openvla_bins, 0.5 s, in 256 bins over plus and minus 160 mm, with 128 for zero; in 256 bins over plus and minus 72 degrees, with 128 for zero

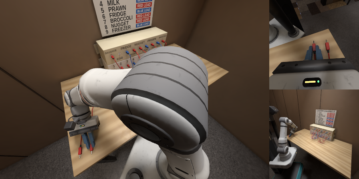R -198 249 406, 18 97 16, -96 21 -17, 11. Base. Head 26 52. Camera 491, 0 -62 -78

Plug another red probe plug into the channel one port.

131 90 96 127 140 143 0 128 128 128 128 128
